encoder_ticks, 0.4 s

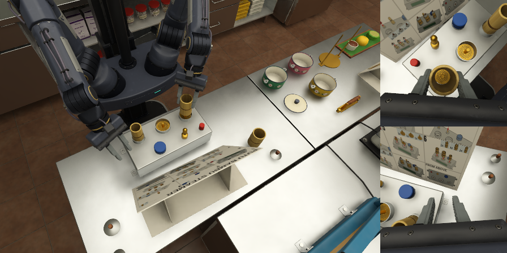R joints -49 14 -54 108 8 35 147, 496 -219 199, 47 18 -87, 35 -94 -1, 34. L joints -32 10 -13 117 -4 37 149, 416 73 185, 29 -35 -89, -77 -64 0, 48. Torso joints 507. Base. Camera 861 -230 918, -41 31 -86, 52 85 6
1494,2208,1428,3276,2142,2452,3724,34,1684,2161,1901,3376,2007,2470,3743,48,507,0,0,2048

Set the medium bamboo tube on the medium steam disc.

1494,2208,1428,3276,2142,2452,3724,34,1705,2196,1901,3404,2025,2407,3713,39,507,0,0,2048
